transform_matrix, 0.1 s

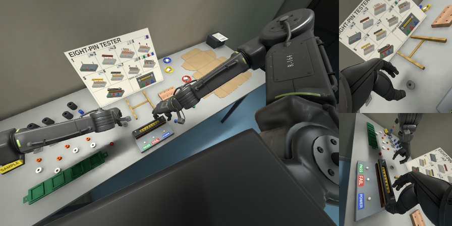R 387 -112 913, 0 0 -100, 60 80 0, 42, tips 13 12 104, 20 67 106, 5 67 105, -8 34 55, -18 33 50. L 484 85 876, -1 0 -100, -100 7 1, 41, tips 12 -12 105, 20 -67 106, 6 -66 106, -8 -33 55, -18 -33 50. Base. Camera 116 -28 1436, 47 -21 -86, -40 -92 0
right matrix: -0.803 0.596 0.000 0.387 0.596 0.803 -0.001 -0.112 -0.001 0.000 -1.000 0.913; gripper: 0.042; thumb: 0.013 0.012 0.104; index: 0.020 0.067 0.106; middle: 0.005 0.067 0.105; ring: -0.008 0.034 0.055; little: -0.018 0.033 0.050
left matrix: -0.070 -0.998 -0.009 0.484 -0.998 0.070 0.001 0.085 0.000 0.009 -1.000 0.876; gripper: 0.041; thumb: 0.012 -0.012 0.105; index: 0.020 -0.067 0.106; middle: 0.006 -0.066 0.106; ring: -0.008 -0.033 0.055; little: -0.018 -0.033 0.050
base: 0.000 0.000 0.000

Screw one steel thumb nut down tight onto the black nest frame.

right matrix: -0.865 0.502 -0.001 0.385 0.502 0.865 0.000 -0.124 0.000 0.000 -1.000 0.902
left matrix: -0.066 -0.998 -0.002 0.486 -0.998 0.066 -0.002 0.078 0.002 0.002 -1.000 0.858; gripper: 0.042; thumb: 0.013 -0.012 0.105; little: -0.017 -0.033 0.050
